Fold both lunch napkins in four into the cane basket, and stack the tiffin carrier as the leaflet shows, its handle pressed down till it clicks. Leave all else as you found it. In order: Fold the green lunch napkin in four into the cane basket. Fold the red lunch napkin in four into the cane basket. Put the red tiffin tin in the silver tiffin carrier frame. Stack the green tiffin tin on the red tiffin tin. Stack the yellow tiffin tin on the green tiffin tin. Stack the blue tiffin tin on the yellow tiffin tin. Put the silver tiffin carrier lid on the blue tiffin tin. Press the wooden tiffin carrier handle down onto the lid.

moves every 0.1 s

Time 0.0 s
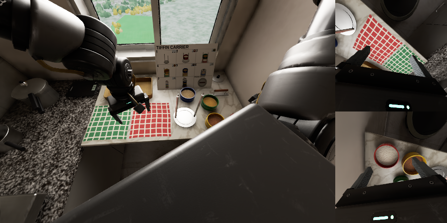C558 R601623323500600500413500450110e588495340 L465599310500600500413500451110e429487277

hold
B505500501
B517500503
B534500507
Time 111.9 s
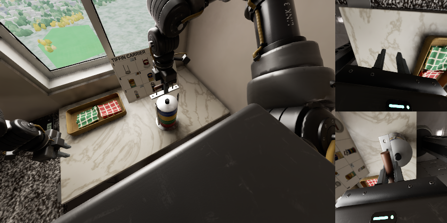C558 R496594341500600500548500412014e552505354 L382634282500600500469500595030e352536238

hold
hold
R503501494
R506503488
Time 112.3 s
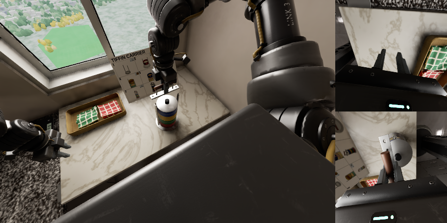C558 R496595340500600500548500412014e553505354 L382634282500600500469500595030e351536238

R508504486
R507505488
R505507493
R502509497
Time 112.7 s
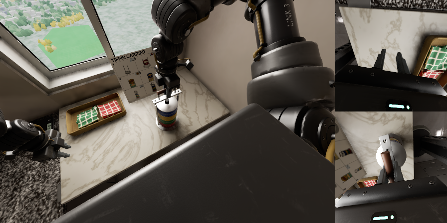C558 R498597336500600500548500412014e553506355 L382634282500600500469500595030e351536238

R500510500
R499508500
R500505500
hold
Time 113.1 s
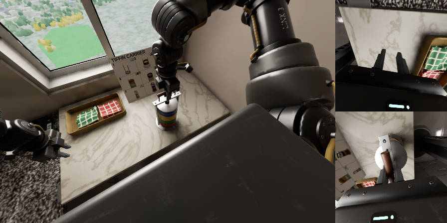C558 R499600335500600500548500412014e552508356 L382634282500600500469500595030e352536238

hold
hold
R500503500
R500507500
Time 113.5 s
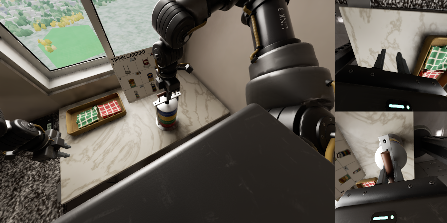C558 R499601335500600500548500412014e552509356 L382634282500600500469500595030e351536238

R500509500
R501511500
R501515500
R501517499
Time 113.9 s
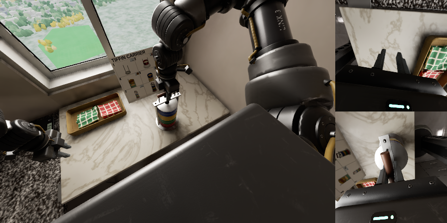C558 R498602336499600501548501412015e551510357 L382634282500600500469500595030e351536239

R502515499
hold
hold
R502511499
R502507499e497501500
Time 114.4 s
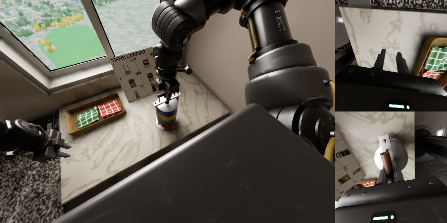C558 R498602336499600501548501412014e552510357 L382634282500600500469500595030e351536239

R502502499
R502499499
R502498499
hold
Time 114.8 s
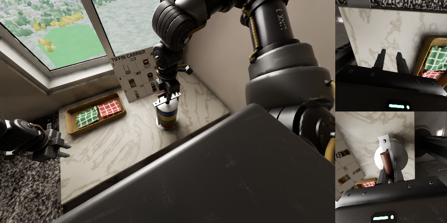C558 R499602335499600500548501412014e552509356 L382634282500600500469500595030e352536238

hold
R501498499
hold
hold
R501499499500500499525
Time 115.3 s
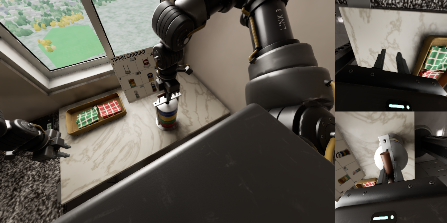C558 R499602335499600500548501412014e552509356 L382634282500600500469500595030e352536238

R501498499
R501487499
R501475501
R504468507
